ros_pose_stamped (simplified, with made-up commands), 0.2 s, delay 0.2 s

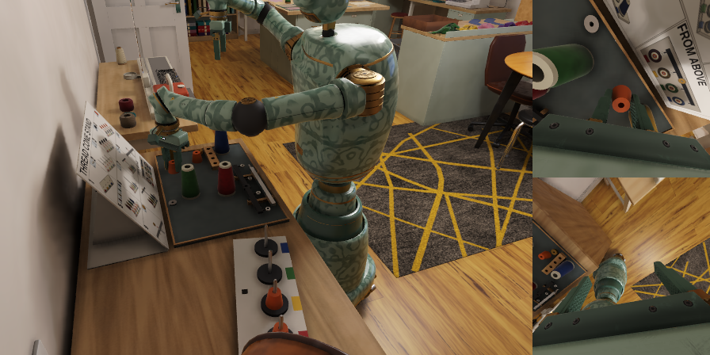R 360 -385 295, 0 0 -100, -34 -94 0, 110. L 595 48 67, 1 0 -100, 72 -70 1, 32. Base. Camera 581 1083 666, -23 -81 -54, -96 26 1
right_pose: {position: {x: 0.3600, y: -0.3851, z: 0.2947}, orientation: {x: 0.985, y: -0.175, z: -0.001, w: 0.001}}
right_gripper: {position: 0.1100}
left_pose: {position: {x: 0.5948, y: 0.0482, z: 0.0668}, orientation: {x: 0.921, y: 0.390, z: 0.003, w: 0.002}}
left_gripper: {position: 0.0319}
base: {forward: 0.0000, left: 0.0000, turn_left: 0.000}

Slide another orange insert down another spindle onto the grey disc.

right_pose: {position: {x: 0.3597, y: -0.3845, z: 0.2950}, orientation: {x: 0.985, y: -0.175, z: -0.001, w: 0.001}}
left_pose: {position: {x: 0.5731, y: 0.1017, z: 0.1436}, orientation: {x: 0.928, y: 0.373, z: 0.002, w: 0.002}}
left_gripper: {position: 0.0000}
base: {forward: 0.0000, left: -0.0001, turn_left: 0.000}
